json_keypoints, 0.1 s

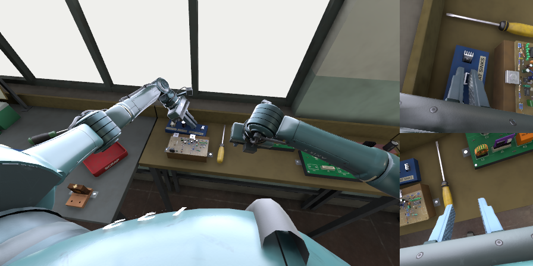R 484 5 929, 40 12 -91, 14 -99 -6, 40. L 597 226 844, 7 -61 -79, -99 -11 0, 10. Base. Head 19 48. Camera 104 26 1380, 63 22 -75, 33 -95 0
{"right": {"points": [437.0, -9.3, 1038.2, 480.2, 34.3, 930.8, 488.7, -25.2, 926.9]}, "left": {"points": [587.9, 298.6, 938.9, 581.7, 224.0, 843.8, 611.5, 227.5, 843.9]}, "base": [0.0, 0.0, 0.000], "head": [0.333, 0.841]}

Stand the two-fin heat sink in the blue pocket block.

{"left": {"points": [588.2, 298.6, 939.0, 579.4, 223.8, 844.0, 614.0, 227.8, 844.1]}}
